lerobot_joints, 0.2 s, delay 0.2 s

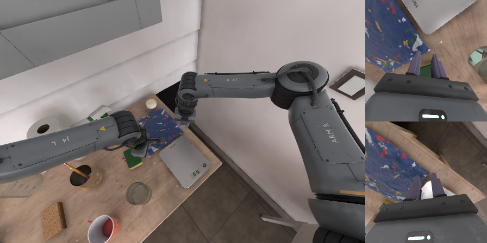R joints 99 29 -114 87 -66 9 -3, 553 -169 952, 5 8 -100, -48 -87 -9, 28. L joints 106 12 -122 97 -57 9 -125, 489 42 952, 7 -4 -100, -87 48 -8, 28. Torso joints 446. Camera 223 -27 1565, 49 -21 -85, -39 -92 0
{"right_j1.pos": 98.7, "right_j2.pos": 29.1, "right_j3.pos": -113.7, "right_j4.pos": 86.9, "right_j5.pos": -65.9, "right_j6.pos": 8.7, "right_j7.pos": -2.7, "right_grip.pos": 30, "left_j1.pos": 106.4, "left_j2.pos": 11.6, "left_j3.pos": -122.0, "left_j4.pos": 96.6, "left_j5.pos": -57.3, "left_j6.pos": 8.8, "left_j7.pos": -124.6, "left_grip.pos": 30, "t1.pos": 445.8}

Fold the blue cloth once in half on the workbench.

{"right_j1.pos": 98.1, "right_j2.pos": 28.8, "right_j3.pos": -113.8, "right_j4.pos": 86.5, "right_j5.pos": -65.5, "right_j6.pos": 8.3, "right_j7.pos": -2.8, "right_grip.pos": 30, "left_j1.pos": 105.7, "left_j2.pos": 11.5, "left_j3.pos": -122.3, "left_j4.pos": 96.4, "left_j5.pos": -56.8, "left_j6.pos": 8.1, "left_j7.pos": -124.7, "left_grip.pos": 30, "t1.pos": 445.7}
